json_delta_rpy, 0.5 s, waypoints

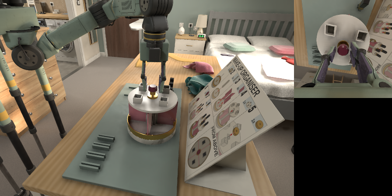R 779 -89 200, 0 0 -100, 98 20 0, 41. Base. Camera 860 -587 458, -17 84 -52, 98 21 1

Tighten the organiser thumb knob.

{"arm": {"position": {"x": 0.0, "y": -0.1, "z": 0.4}, "rotation": {"roll": 0.1, "pitch": 0.1, "yaw": 1.6}}}
